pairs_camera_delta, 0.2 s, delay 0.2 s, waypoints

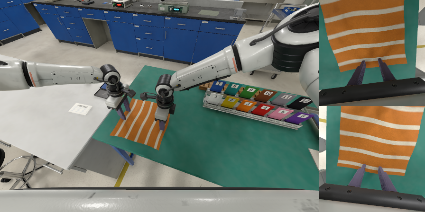R 21 91 583, 0 62 79, 28 -75 59, 46. L -187 42 623, 0 62 79, -29 75 -59, 46. Base. Head 0 52. Camera 538, 0 -62 -79

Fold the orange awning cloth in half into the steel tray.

R: position x=+0 y=+2 z=+1 rotation rx=+0.0 ry=+0.0 rz=+0.0 | L: position x=+0 y=+3 z=+3 | base forward=+0 left=+0 turn_left=+0.0 | head pan=-0.2 tilt=-0.3
